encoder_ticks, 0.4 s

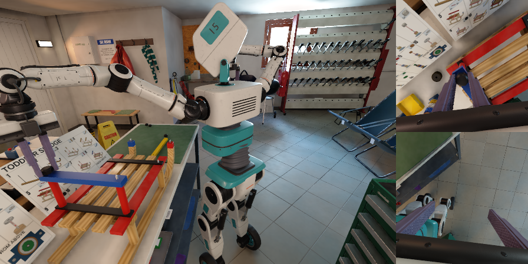R joints -2 131 33 111 -41 97 -143, 320 -301 366, 0 0 -100, 0 -100 0, 128. L joints 150 50 63 52 -132 -93 -94, 38 771 302, 0 0 -100, 30 -95 0, 29. Torso joints 389. Base. Camera -606 665 602, 74 -53 -40, -60 -80 -4
2021,3537,2421,3306,1576,3151,421,128,3753,2613,2768,2640,550,986,974,29,389,0,0,2048

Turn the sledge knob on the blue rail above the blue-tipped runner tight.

2021,3537,2421,3305,1576,3151,421,128,3760,2607,2777,2645,535,995,436,21,389,0,0,2048
